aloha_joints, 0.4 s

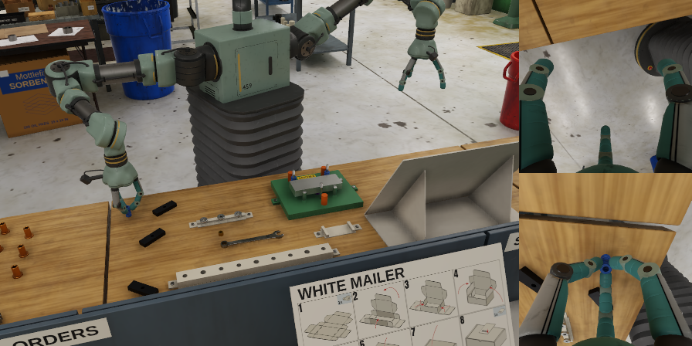R joints 82 111 -101 125 -124 88 33, 200 -532 33, 0 0 -100, -71 70 0, 11, tips 0 -13 146, 12 7 146, -12 7 146. L joints -11 121 5 106 -89 91 -100, 375 475 235, 0 0 -100, 0 -100 0, 142, tips 0 82 147, 71 -41 147, -71 -41 147. Torso joints 371. Base. Camera 1321 -791 788, -72 46 -52, 56 83 -3
[-0.184, 2.105, 0.093, 1.849, -1.556, 1.587, -1.746, 1.00, 0.000, 0.082, 0.147, 0.071, -0.041, 0.147, -0.071, -0.041, 0.147, 1.438, 1.944, -1.763, 2.176, -2.164, 1.531, 0.581, 0.08, 0.000, -0.013, 0.146, 0.012, 0.007, 0.146, -0.012, 0.007, 0.146, 0.371, 0.000, 0.000, 0.000]

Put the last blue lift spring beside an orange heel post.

[-0.183, 2.104, 0.092, 1.849, -1.556, 1.587, -1.747, 1.00, 0.000, 0.082, 0.147, 0.071, -0.041, 0.147, -0.071, -0.041, 0.147, 1.433, 1.952, -1.721, 2.186, -2.157, 1.570, 0.564, 0.00, 0.000, -0.005, 0.142, 0.003, 0.002, 0.141, -0.002, 0.002, 0.140, 0.371, 0.000, 0.000, 0.000]
